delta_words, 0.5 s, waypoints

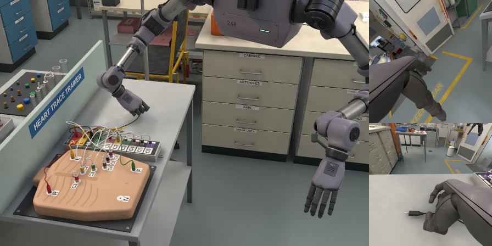R -210 1015 1619, 20 88 44, 81 10 -58, 11, tips 16 28 109, 23 65 110, 5 43 74, -11 40 66, -27 38 59. L 398 904 924, 0 100 0, 55 0 83, 96, tips 15 12 123, 26 -105 124, 5 -106 125, -16 -106 122, -40 -102 103. Base. Camera 1044, 0 56 83, 100 1 0

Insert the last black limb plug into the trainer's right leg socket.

R right 8 down 22 away 29 close 1t500500500i500499500m500500500r500500499l500500500 L right 0 B500500500
